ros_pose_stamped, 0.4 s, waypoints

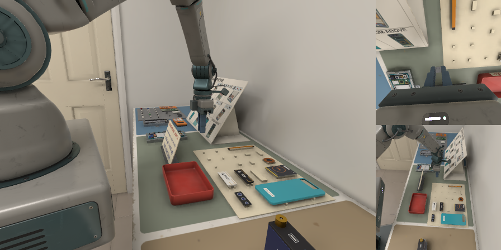R 562 264 86, 0 0 -100, -25 -97 -1, 15. Base. Camera 148 -350 323, 48 83 -29, 87 -49 1
pose: {position: {x: 0.5619, y: 0.2641, z: 0.0860}, orientation: {x: -0.992, y: 0.127, z: -0.002, w: 0.002}}
gripper: {position: 0.0145}
base: {forward: 0.0000, left: 0.0000, turn_left: 0.000}

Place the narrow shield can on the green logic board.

pose: {position: {x: 0.5370, y: 0.3928, z: 0.0708}, orientation: {x: -0.992, y: 0.127, z: -0.002, w: 0.003}}
gripper: {position: 0.0130}
base: {forward: 0.0001, left: 0.0000, turn_left: 0.000}
